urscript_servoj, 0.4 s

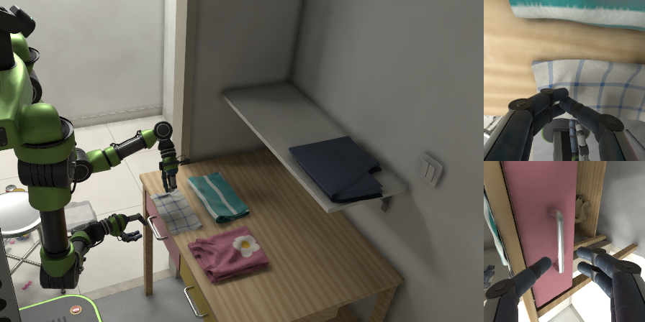R joints -66 -9 78 71 63 117, 420 72 690, 82 12 -56, -55 -8 -83, 34, tips 0 -26 146, 12 25 147, -12 25 147. L joints 0 17 92 47 -104 103, 563 134 800, 0 -9 -100, 0 -100 9, 0, tips 0 2 141, 12 -3 144, -12 -3 144. Torso joints 547. Base. Camera -46 -1356 2104, 43 69 -58, 88 -46 10
servoj([-1.1525, -0.1580, 1.3658, 1.2396, 1.0973, 2.0499]) # right
rq_move(185) # right
set_thumb([0.000, -0.026, 0.146]) # right
set_index([0.012, 0.025, 0.147]) # right
set_middle([-0.012, 0.025, 0.147]) # right
servoj([0.0075, 0.2963, 1.6043, 0.8193, -1.8067, 1.8015]) # left
rq_move(255) # left
set_thumb([0.000, 0.002, 0.141]) # left
set_index([0.012, -0.003, 0.144]) # left
set_middle([-0.012, -0.003, 0.144]) # left
set_torso([0.547])
set_base([0.000, 0.000, 0.0000])

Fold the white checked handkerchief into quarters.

rq_move(186) # right
set_middle([-0.012, 0.025, 0.146]) # right
servoj([-0.0027, 0.2920, 1.6153, 0.7872, -1.8107, 1.8052]) # left
rq_move(158) # left
set_thumb([0.000, 0.034, 0.145]) # left
set_index([0.012, -0.032, 0.147]) # left
set_middle([-0.012, -0.033, 0.147]) # left
